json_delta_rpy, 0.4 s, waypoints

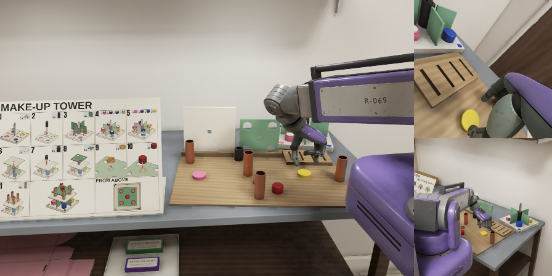R 522 98 57, 1 0 -100, 12 -99 0, 26, tips 15 16 122, 15 79 122, 6 37 87, -8 31 78, -18 32 70. Base. Camera -376 524 538, 91 -13 -39, -14 -99 -1

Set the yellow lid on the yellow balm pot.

{"arm": {"position": {"x": -4.7, "y": 3.6, "z": -15.8}, "rotation": {"roll": 0.1, "pitch": 0.5, "yaw": -0.5}, "grip": 0.29, "thumb": {"thumb_x": 0.1, "thumb_y": -0.2, "thumb_z": 0.0}, "index": {"index_x": -0.1, "index_y": 0.3, "index_z": 0.0}, "middle": {"middle_x": 0.0, "middle_y": 0.0, "middle_z": 0.1}, "ring": {"ring_x": 0.0, "ring_y": 0.0, "ring_z": -0.2}, "little": {"little_x": 0.3, "little_y": 0.8, "little_z": 0.5}}}
